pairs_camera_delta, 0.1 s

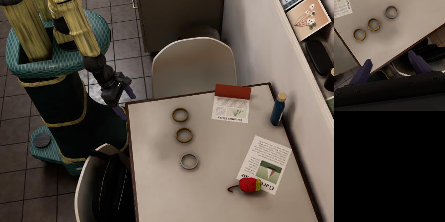R -141 -18 1384, 42 64 64, -25 76 -60, 88. Camera 1355, -6 -56 -83

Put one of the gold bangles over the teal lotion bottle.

position x=+7 y=+3 z=+4 rotation rx=-0.2 ry=+1.5 rz=+0.2
